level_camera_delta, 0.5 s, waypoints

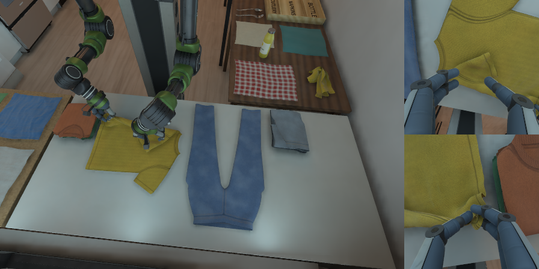R -415 783 512, -1 100 -8, -97 1 24, 0, tips 0 -5 142, 12 6 145, -12 8 145. L -185 735 391, 2 98 18, -100 3 -8, 45, tips 0 32 146, 12 -31 147, -12 -31 147. Base. Camera 838, 3 88 48, 100 -3 0

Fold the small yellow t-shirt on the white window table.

R502498495513504500500t500508496i500493497m500491496 L500500500500500500501t500500500i500500500m500500500
